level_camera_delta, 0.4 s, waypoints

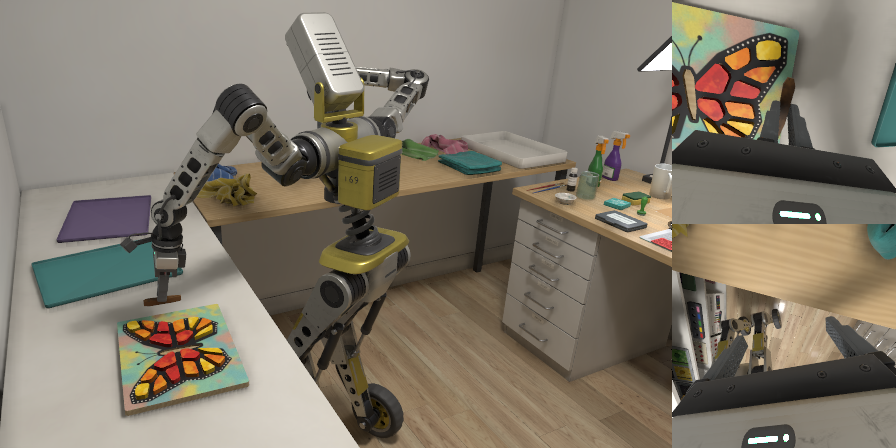R -10 493 1988, 0 100 0, 60 0 80, 110. L -400 676 1150, -17 98 -4, -32 -1 95, 13. Base. Camera 750, 1 39 92, 100 -1 0

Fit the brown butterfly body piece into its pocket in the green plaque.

R500500500 L551511405499498499496 B500500500
